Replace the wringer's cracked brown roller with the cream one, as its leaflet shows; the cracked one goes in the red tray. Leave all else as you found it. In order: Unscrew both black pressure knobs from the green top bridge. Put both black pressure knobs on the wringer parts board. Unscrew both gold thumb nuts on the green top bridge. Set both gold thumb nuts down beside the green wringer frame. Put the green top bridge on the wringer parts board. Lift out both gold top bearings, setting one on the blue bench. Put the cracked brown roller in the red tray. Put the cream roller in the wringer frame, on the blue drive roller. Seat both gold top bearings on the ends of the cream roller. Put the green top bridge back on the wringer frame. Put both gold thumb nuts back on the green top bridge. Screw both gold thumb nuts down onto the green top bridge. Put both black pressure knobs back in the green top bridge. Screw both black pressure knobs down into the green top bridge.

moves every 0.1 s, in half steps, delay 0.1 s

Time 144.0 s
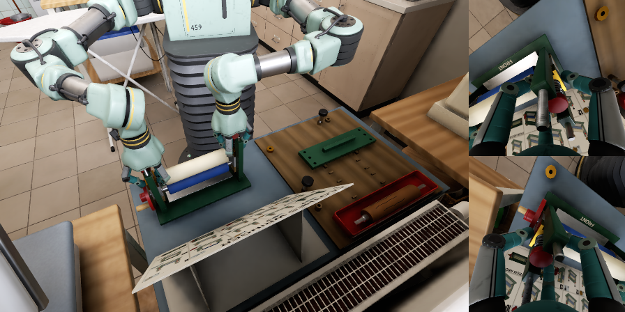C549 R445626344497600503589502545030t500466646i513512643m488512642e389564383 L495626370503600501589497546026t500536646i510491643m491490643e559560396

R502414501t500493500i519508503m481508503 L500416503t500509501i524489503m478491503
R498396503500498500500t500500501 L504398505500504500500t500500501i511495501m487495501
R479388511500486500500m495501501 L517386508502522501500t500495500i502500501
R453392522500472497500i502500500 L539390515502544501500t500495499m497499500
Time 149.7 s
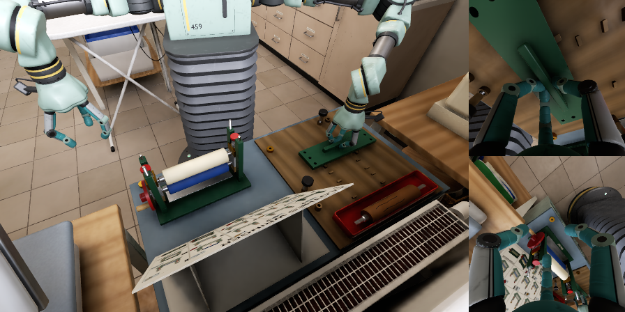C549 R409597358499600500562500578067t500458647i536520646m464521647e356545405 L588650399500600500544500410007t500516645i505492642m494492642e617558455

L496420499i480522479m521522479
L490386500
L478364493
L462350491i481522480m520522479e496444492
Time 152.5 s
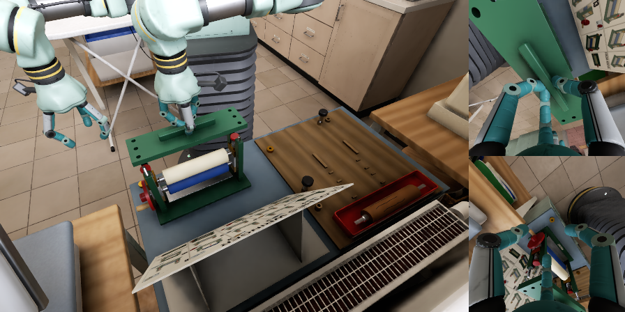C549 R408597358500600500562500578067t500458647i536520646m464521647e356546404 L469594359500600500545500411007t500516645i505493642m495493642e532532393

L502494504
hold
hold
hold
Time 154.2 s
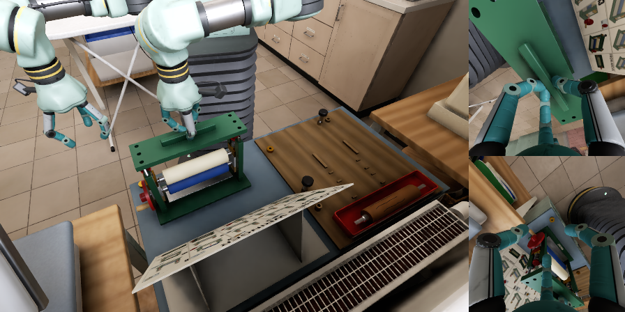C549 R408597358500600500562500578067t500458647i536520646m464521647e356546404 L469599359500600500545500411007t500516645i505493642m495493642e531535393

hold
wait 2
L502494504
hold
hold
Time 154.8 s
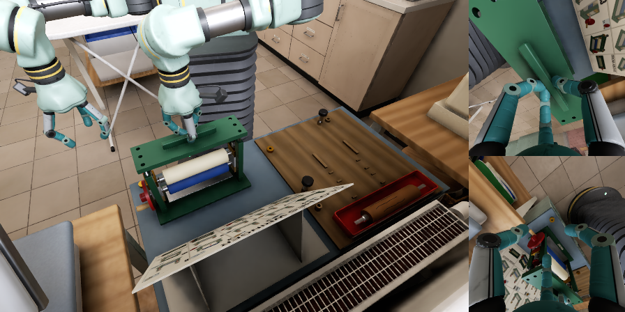C549 R408597358500600500562500578067t500458647i536520646m464521647e356546404 L469601359500600500545500411007t500516645i505493642m495493642e532536392

L502506504
L502520504
L502526504
L502522504
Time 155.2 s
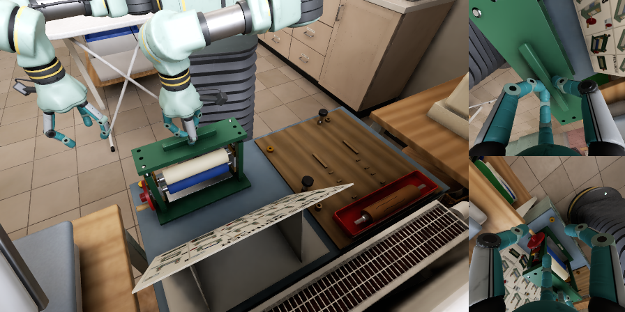C549 R408597358500600500562500578067t500458647i536520646m464521647e356546404 L469605359500600500545500411007t500516645i505493642m495493642e532538392

hold
L502502504
hold
hold
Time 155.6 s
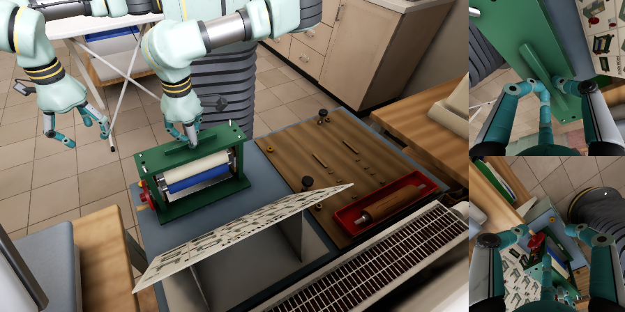C549 R408597358500600500562500578067t500458647i536520646m464521647e356546404 L469607359500600500545500411007t500516645i505493642m495493642e532540392

hold
R506516505500496500500t500504499i497498499m503498499 L503496502t500484492i486511489m514511489
R512540507500494500500t500513497i486492497m514492496 L503494502t500501500i499500500m501500500
R521570509500490500500t500504499i496498499m504498499 Lt500501500i501499500m499499500
R527594511500488500500t500513497i485492496m515491496 Lt500502500i502499500m498499500
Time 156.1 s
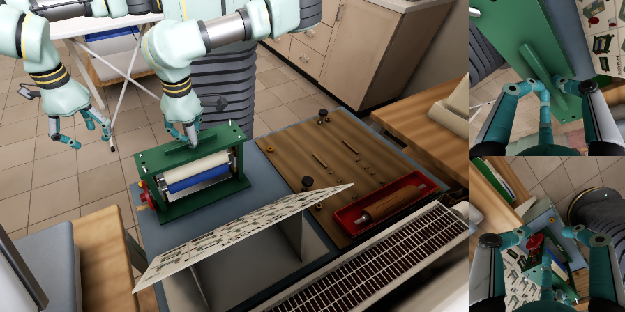C549 R410603358500600500560500580049t500467645i528516645m473516644e356549404 L469606359500600500545500411011t500519646i506491643m493491643e532540392

R531614512500484500500t500496501i504503502m495503502 L502494501t500503499i503499499m498499499
R535628514500482500500 L502490501t500508500i510496501m490496501
R535632514499482502500 L500472503t500517501i523491503m477491503
R533634516497482500500i504502501 L505454506t500514501i525490503m476490503
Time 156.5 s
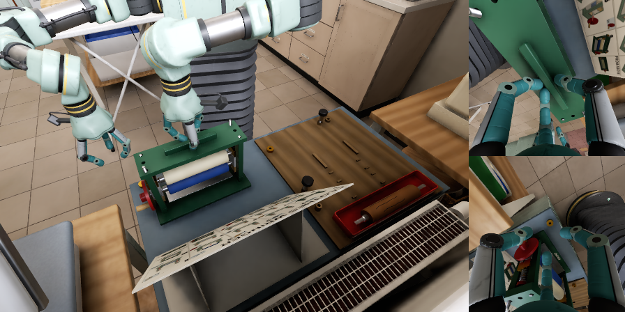C549 R415624360499600501552500586056t500464646i530518646m469518646e359560402 L469605359500600500545500411031t500528646i517487644m483487644e531539392

R533624516498482499500 L522444517500502500500i516494502m485494502
R529612515498484499500 L547448534500504500500t500503500i506498501
R524588511500488500500 L582466554500506500500
R519564508500492500500 L610484573500508500500
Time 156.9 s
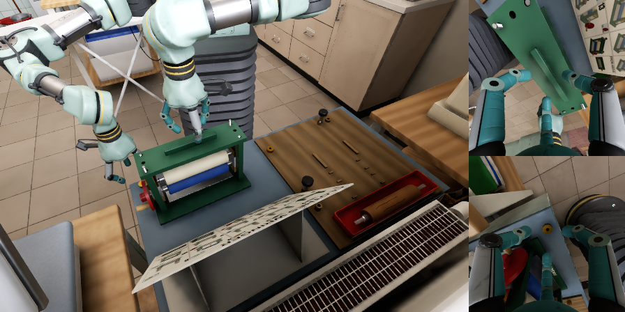C549 R420644362499600500543500590058t500463646i532519647m468519646e363571400 L475597363500600500543500410058t500537646i532481646m468481646e539533394

R514536505 L630500584500508500500
L635506590502508501500
L637510591503508500500
L635518590503510500500
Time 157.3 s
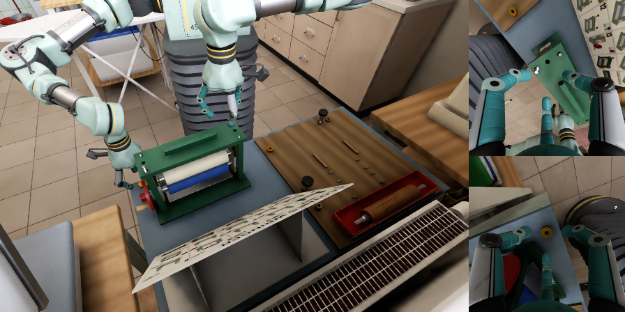C549 R422649362500600501541500591058t500463646i532519647m468519646e364574400 L498598377500600499539500408058t500537646i532481646m468481646e564532400

L632534588501510498500
L626556583501512498500
L610584573501512498500
L590608563501512498500
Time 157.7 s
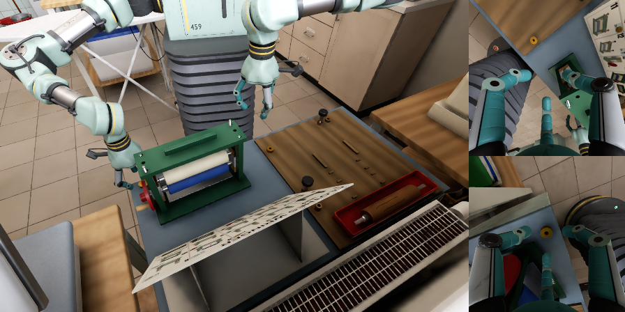C549 R421649362500600501542500591058t500463646i532519647m468519646e364574400 L519606391500600500533500406058t500537646i532481646m468481646e585537412

R500498503 L567630547500512500500
L545642533500510500500
L525644520500510500500
L511636511500508500500
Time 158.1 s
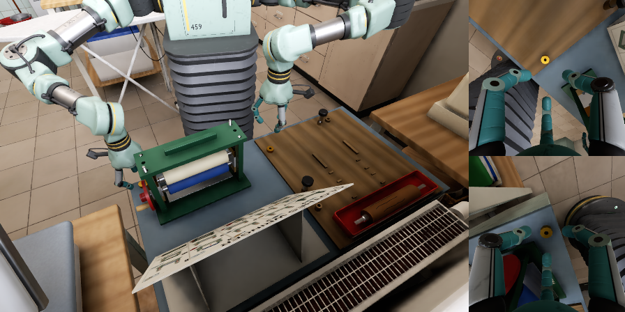C549 R422649362500600500542500591058t500463646i532519647m468519646e364574400 L528630397500600500527500404058t500537646i532481646m468481646e593552417

L505612506500506500500
L502582504500504500500
L500546503
hold
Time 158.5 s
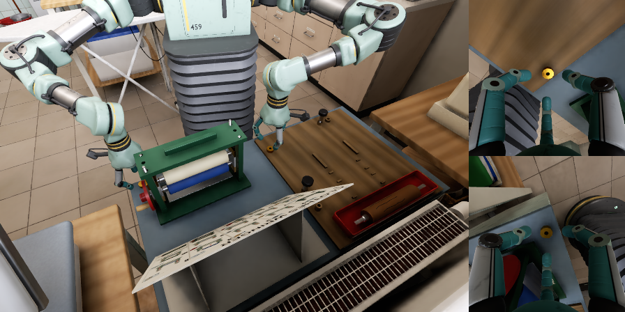C549 R421649362500600501542500591058t500463646i532519647m468519646e364574400 L529646398500600501524501403058t500537646i532481646m468481646e592563417

hold
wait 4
L497498500
hold
hold
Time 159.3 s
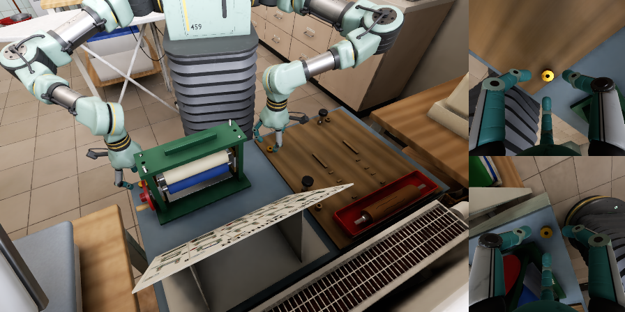C549 R421649362500600501542500591058t500463646i532519647m468519646e364574400 L529647398500600500524500403058t500537646i532481646m468481646e592564416

hold
hold
R503512502t500504500i495497500m504498500 L500512500t500495500i496502500m504503500
R503526502497500500500 L501526498
R503538502t500504500m504498500 L501538498t500495500i496502500
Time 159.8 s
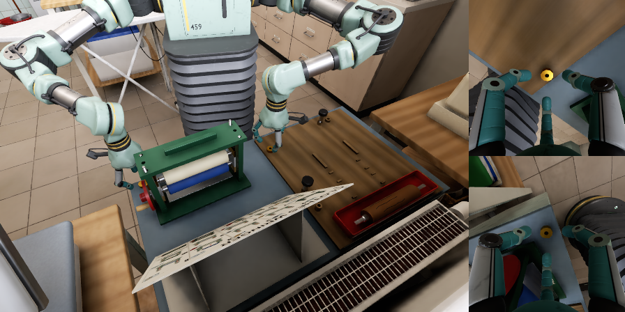C549 R422650362500600500542500591054t500465646i530517647m470518646e364575400 L528648397500600500524500403053t500534646i530482646m470482646e591565416

R503538502t500504500i496497499m504498500 L502538501t500495500i496502500m504502500
R503532502t500504501i497498500m504498501 L500532503497500500500i496502500m504502500
R502524501t500504500m503498500 L500524503t500497499i496503499m504502499
Rt500506498i492495497m508495497 L500514503t500487495i484510493m516510493
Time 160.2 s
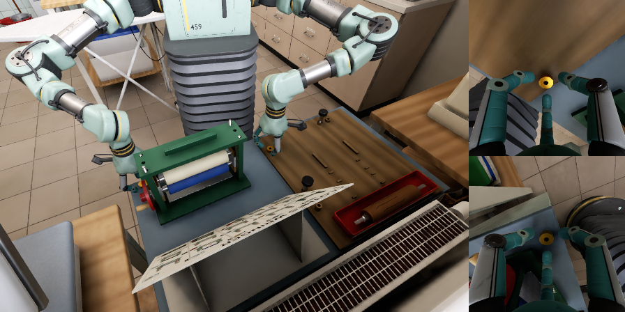C549 R422657362500600500542501591044t500470647i525514647m474515647e366578400 L528654397500600500524500403042t500528646i525485646m475485646e591569416

R500504503t500501500i499499500m502499500 Lt500496499i495503499m505503499
Ri501501501m499500501 L502500501500500500500t500489497i487508495m513508495
Lt500507503i508495504m492495504
R499498502 Lt500508503i509495504m491494504
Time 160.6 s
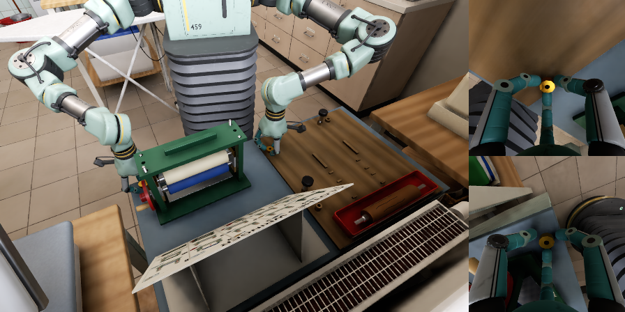C549 R422658362500600499541501591039t500472646i523513647m477514646e366579400 L529656397500600500524500403022t500520644i516491643m484491643e591570417

Lt500509503i511494504m489493504
Rt500508500i493496500m507496500 Lt500493501i494503501m506503501
Rt500512500i490494500m511494500 Lt500497499i496502499m504502499
Rt500509500i492495500m508495500 Lt500492497i488507496m512507496
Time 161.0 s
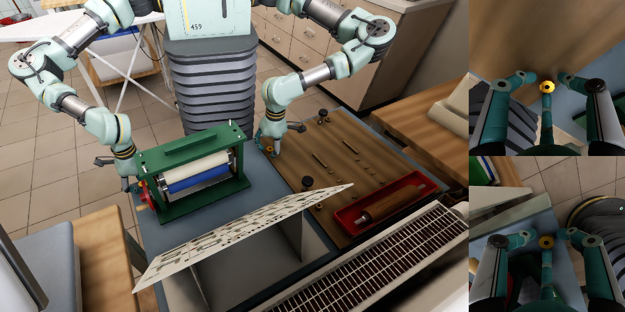C549 R422658362500600499541501591033t500476647i521512647m479512647e366579400 L529655397500600500524500403033t500524647i522488647m478487647e591570417

Rt500505498i493496497m507496497 Lt500487494i482510491m518511491
Rt500509495i487492493m512493493 L499498502t500483493i480512489m520512489
Rt500515492i481489488m519489488
R502496501 L499496502i484508491
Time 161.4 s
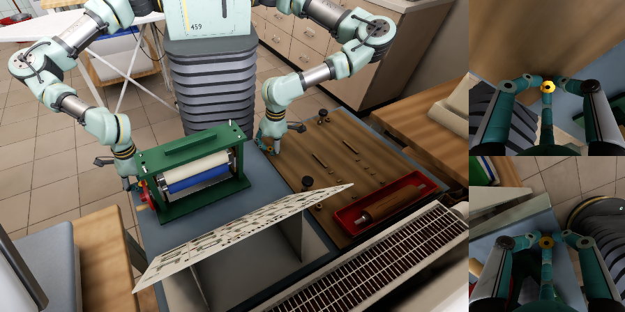C549 R422658362500600500542501591020t500482646i515509646m485509646e366579400 L529656397500600500524500403019t500518645i515492644m485491645e591570417

R502492501i482489489 L500492503
R500478503500494500500 L500478503500498500500
R500456503500486500500m517489490 L500458503500494500500
R500432503500462500500 L497430500500476500500e507460498
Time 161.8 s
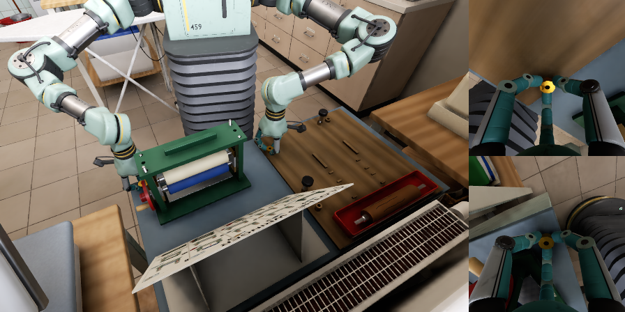C549 R422657362500600500540501592019t500482646i514509646m485509646e365577400 L529654397500600500524500403019t500518645i515492644m485491645e591568417

R502408501500426500500 L494402498500450500500e505450496
R503392502500396500500 L483378492500424500500e499446492
R500382503500378500500 L470362487500406500500e488446483
R500380503500372500500i486488491m515488491 L453356476502396501500e471446469
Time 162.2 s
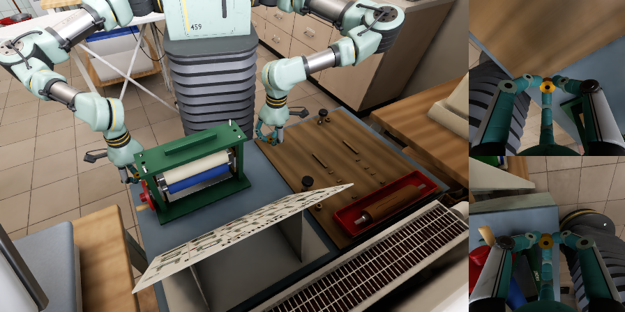C549 R422642362500600499498501600018t500481646i512510645m487509645e363565399 L527637396500600499553499415019t500518645i515492644m485491645e591559416

R500380503502370501500t500516492i488487491 L436360468502392501500e452448455
R503384500502370501500i489487492m513487491e503444492 L421372459502392501500e432452444
R509388495502370501500 L407382450500394500500
R518398486501370498500i485490490m515490490e520414488 L399396447500400500500i483507491
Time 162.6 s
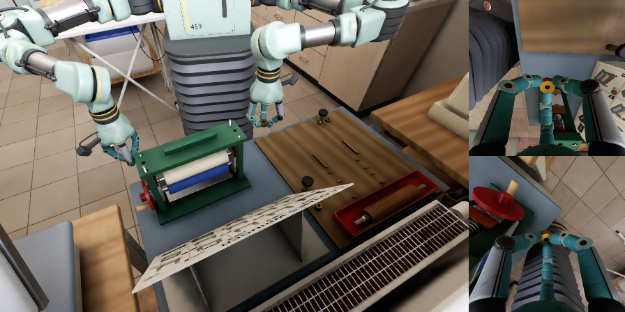C549 R422622362499600499429500571013t500484645i512507645m489508645e362553398 L516615390500600500593500462019t500518645i515492644m485491645e581551407

R527404475501368498500e533404480 L399406447500406500500
R535412464500370500500 L412422454499420502500
R546422457500370500500 L431440464499438502500
R556434447500370500500 L454460477499458502500
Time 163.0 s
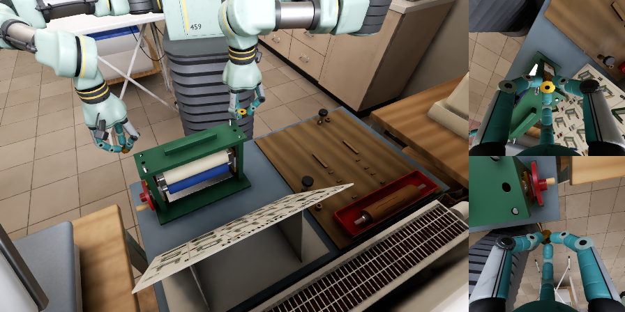C549 R427606357500600500400500502013t500485644i512508645m489509645e369539395 L499599381500600500599500514019t500518645i514492644m485491645e566545399

R566442438500370500500 L477478490
R571448431500370500500
R574452428498372499500
R565466436498380499500
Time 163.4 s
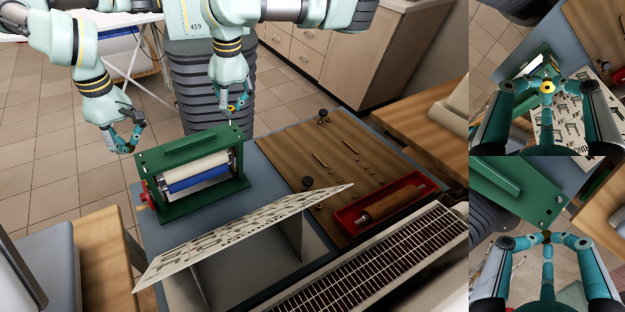C549 R437597346500600500426500433013t500485644i512508645m489509645e383531388 L495596378500600500596500528019t500518645i514492644m485491645e562543398

R550490452498390499500
R531506471497416500500
R514508488497450500500
L500496503
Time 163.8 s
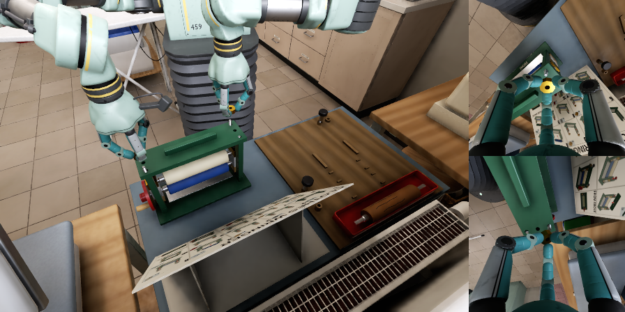C549 R445596338500600500477500403013t500485644i512508645m489509645e392529385 L495596378500600499596500527019t500518645i514492644m485491645e562543398

hold
hold
hold
hold
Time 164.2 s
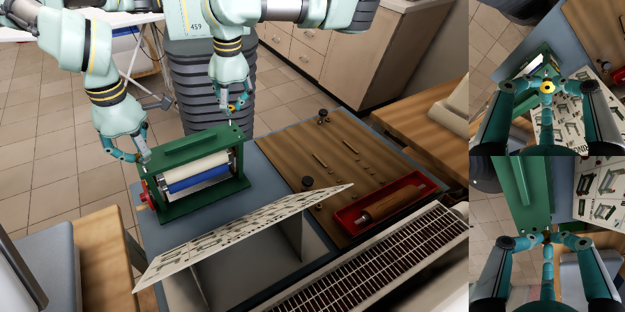C549 R446596338500600499482499402013t500485644i512508645m489509645e392529385 L495596378500600499596500527019t500518645i514492644m485491645e562543398

hold
R502498504
L502498504m518509490
hold
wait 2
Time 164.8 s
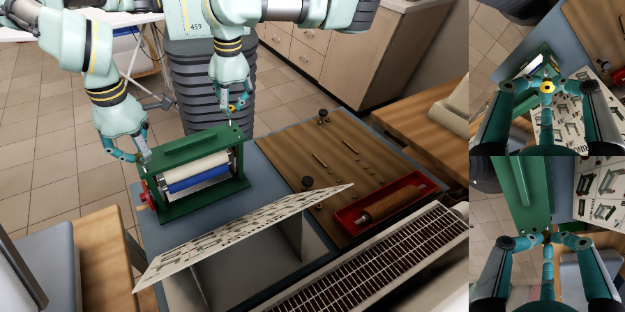C549 R446596338500600499482499402013t500485644i512508646m489509645e392529384 L495596379500600499596500527019t500518645i514491645m485490645e563543398

R500500503494500501500 L498508503501500498500
R501500506486500502500 L496520505501500496500
R499502507480500502500 L496528505
R499502507477500500500 L498528503
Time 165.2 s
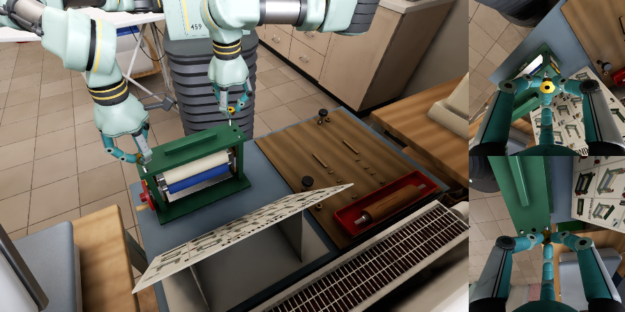C549 R446597338499600493482493402013t500485644i512508646m489509645e390529385 L495599379502600500596498527019t500518645i514491645m485490645e561545397

R499502507477500500500 L500524503
R501502506477500500500 L500520503
R499502504478500503500 L500516503
R499502507478500503500 L502512501
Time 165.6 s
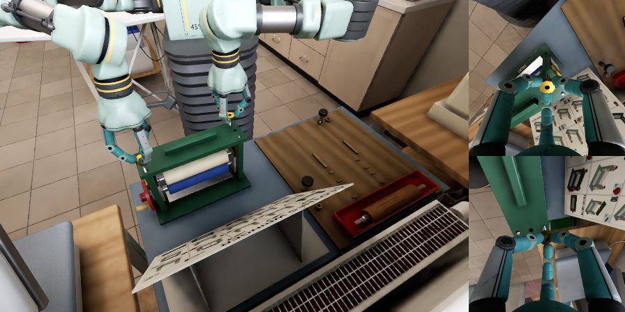C549 R445597338499598480482480404013t500485644i513508646m489509645e386529387 L494603379502600500596498527019t500518645i514491645m485490645e561548397

R499502507479500501500 L502508501t500488495i482507491m518510490
R499502507477500500500
R499504507477500500500
R499504507479500501500
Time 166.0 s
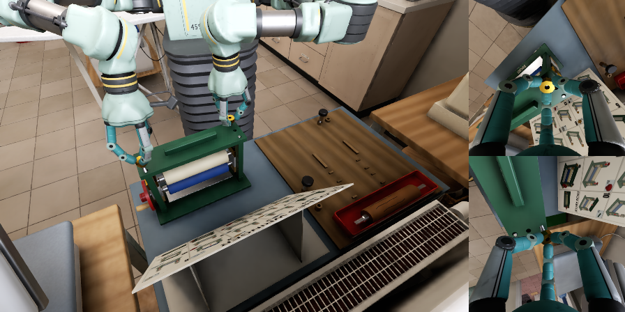C549 R445598339498594467482467407013t500485644i513508646m489509645e383530388 L495604379502600500596498527019t500517645i514491645m485490645e561549397

R501504506484500501500
R500504503
R500506503
R500510503
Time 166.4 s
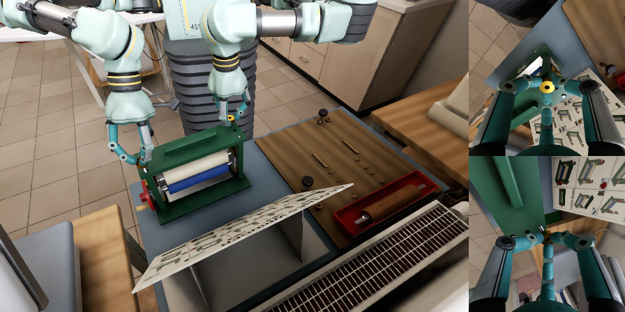C549 R445599339498592461482461410013t500485644i513508646m489509645e382530388 L495604379502600500596498527019t500517645i514491645m485490645e561549397

R502512504
R502512504
R502508504
hold
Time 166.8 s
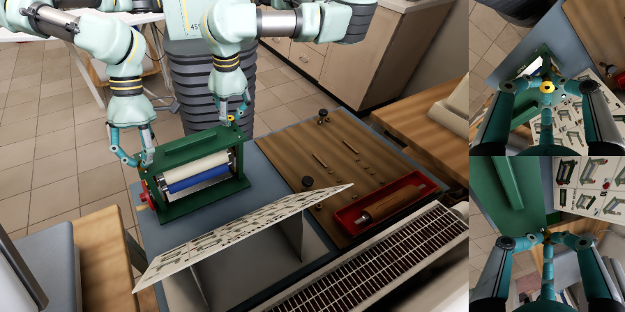C549 R445602339498592461482461410013t500485644i513508646m489509645e382532388 L495604379502600500596498527019t500517645i514491645m485490645e561549397

hold
hold
R500504503 L502504504
R502510501501502498500 L502510504500502500500
R502510501506514495500 L502510504500514500500
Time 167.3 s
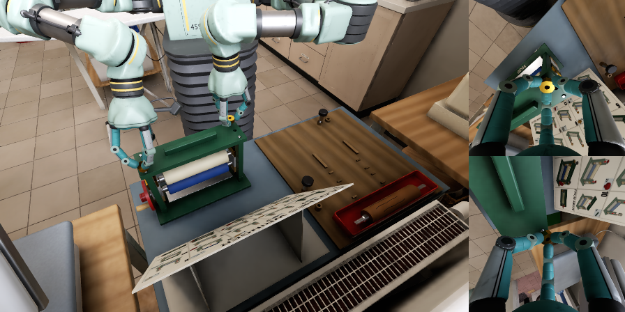C549 R445603339498592461482461410013t500486644i513508646m489509645e382533388 L495605379502600500596498527019t500517645i514491645m485490645e561549397

R503502500513534487500 L500504503500534500500
R502502497527570478500 L502502501502572501500
R502502494539602469500 L503502500502606501500
R503502492547626468500 L503502500503630502500
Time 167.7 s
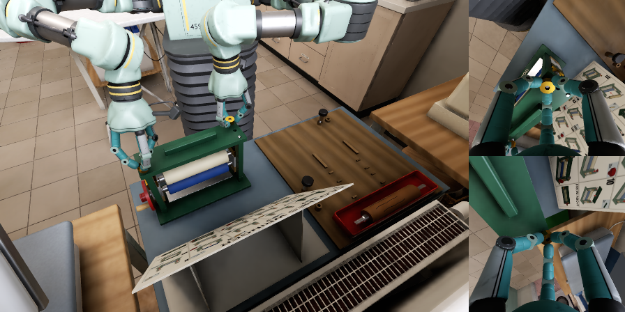C549 R445603338497596473449476417014t500485644i513507646m490510645e385535386 L495605379501600500600499493019t500517645i513490645m484491645e562547397

R505502494548638474500 L503502500502640501500
R505504494539642482500 L503502500502642501500i484508491m520508489
R505506496527642488500 L503502500502642501500
R506506499512642494500 L500502500502642501500
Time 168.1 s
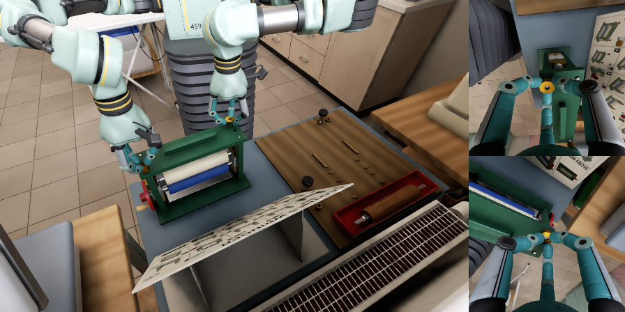C549 R445603338499600498402499478012t500486644i512506645m489508644e390538383 L495605379500600500564500423019t500517645i514491645m484490645e562541398

R506506502504642498500 L502502501502642501500
R506506502500642500500 L502502501500644500500
R504506501500644500500 L502502501500644500500
R504506501500644500500 L500502503500642500500
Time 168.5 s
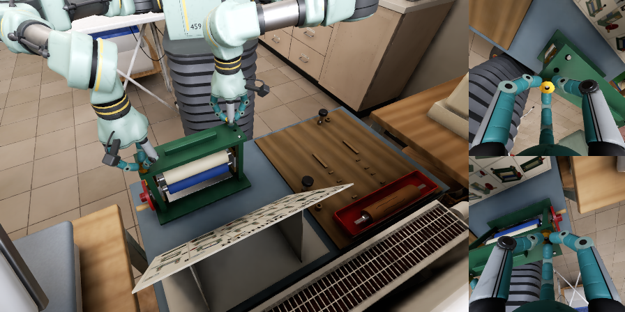C549 R445603338499600500418500557012t500486644i512506644m489508645e391541383 L495605378500600500486500401019t500517645i514491645m485490645e561536398

R504506501500644500500e505536494 L500502503500642500500
R503506500500642500500 L502502504500642500500
R503506500500642500500 L502502504500644500500
R503506500500642500500 L502502504500644500500
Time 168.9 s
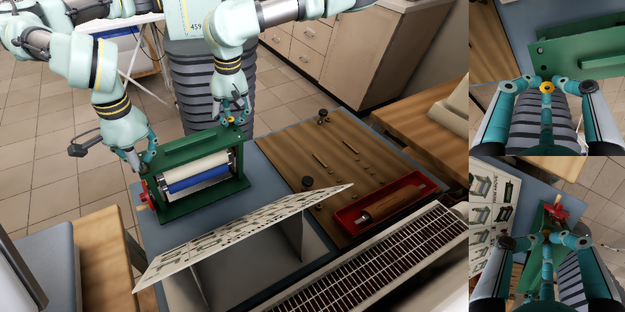C549 R445603338500600500487500599012t500486644i512506645m489508645e390545382 L495606378500600499418500443019t500517645i514491645m485490645e560532399

R501506498500644500500 L502502504500642500500
R500506500502644501500 L503502502501642498500
R500506500502644501500 L505502504501642498500
R500506500500644503500 L505502504501642498500
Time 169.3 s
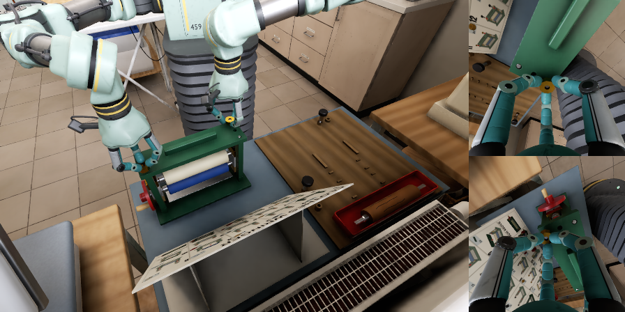C549 R445603338500600501565499576012t500486644i512506645m489508645e391549382 L495606378500600500402500522019t500518645i514491645m485490645e559529399

R499506502500644503500 L505502504500642500500
R499506502500644503500 L505502504500642500500
R499506502502644501500e506540499 L505502504500642500500
R498506503502644501500 L505502504501642498500
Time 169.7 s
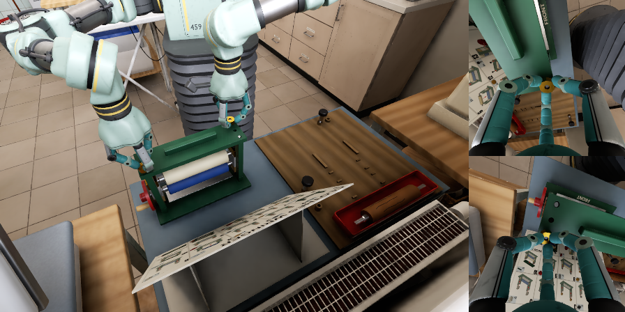C549 R446603338500600500600500504012t500486644i512506645m489508645e391554382 L494606378499600500450500587019t500518645i515491645m485490645e559526400

R499506504502636501500 L504502501500642500500t499488494i482506491
R499506504502598501500 L504502501500642500500
L504502501498636499500
L504502501498598499500
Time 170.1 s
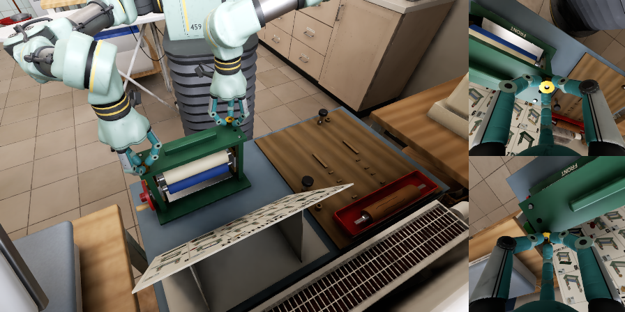C549 R445603337501600500584499445012t500486644i512506645m489508645e392558382 L494606379499600500529500596019t500517645i515491645m485490645e558524400

R501506506502506501500
hold
hold
L504500501500502500500
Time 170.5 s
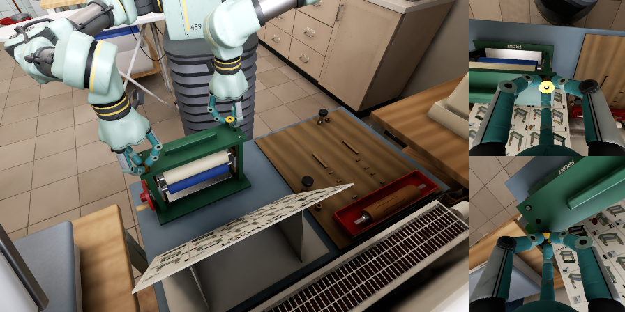C549 R445603337501600499582499443012t500486644i512506645m489508645e392558382 L495606379500600500550500587019t500517645i515491645m485490645e557523401

hold
Li481507490m518510490
hold
R499506504502498501500t500508496i486493492m512491492 L503502500500498500500t500494497i490503495m509505495
R499506504502494501500t500500499i496498497m503496497 L503502500498494499500t500501500i500501500m501500500
R499506504502466501500t500491502i507505501m492503501 L503502500498468499500t500502500i501499500m499499500
